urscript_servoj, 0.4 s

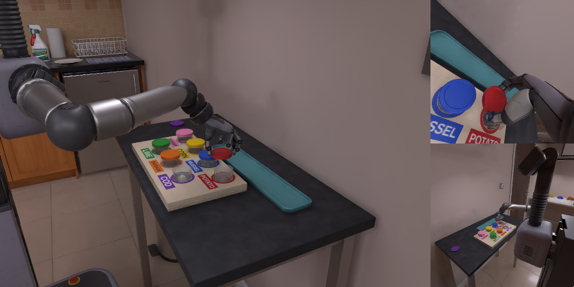R joints 136 93 44 113 60 66 -129, 466 -389 948, 1 0 -100, 92 -40 0, 53, tips 12 7 104, 20 73 105, 6 72 105, -9 35 47. Torso joints 756. Base. Camera -11 -1090 1336, 50 77 -40, 83 -55 -2
servoj([2.3777, 1.6228, 0.7738, 1.9782, 1.0524, 1.1475, -2.2548])
rq_move(88)
set_thumb([0.012, 0.007, 0.104])
set_index([0.020, 0.073, 0.105])
set_middle([0.006, 0.072, 0.105])
set_ring([-0.009, 0.035, 0.047])
set_torso([0.756])
set_base([0.000, 0.000, 0.0000])

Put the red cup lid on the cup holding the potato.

servoj([2.3892, 1.7473, 0.8038, 1.9466, 1.0309, 1.1696, -2.3759])
rq_move(134)
set_thumb([0.013, 0.019, 0.104])
set_index([0.020, 0.066, 0.105])
set_middle([0.005, 0.067, 0.105])
set_ring([-0.008, 0.035, 0.047])
set_base([0.000, 0.000, -0.0001])
